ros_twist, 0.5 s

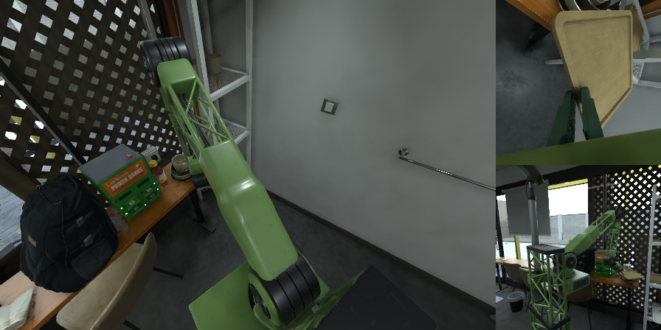R 722 -100 159, 57 -32 -75, 66 -37 66, 11. Base. Camera 6 147 989, 57 -41 -71, -59 -81 0

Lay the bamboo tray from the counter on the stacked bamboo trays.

twist: {linear: {x: 0.182, y: 0.098, z: 0.085}, angular: {x: 0.00, y: 0.00, z: 0.07}}
gripper: {position: 0.000}
cmd_vel: {linear: {x: 0.000, y: 0.000}, angular: {z: 0.000}}
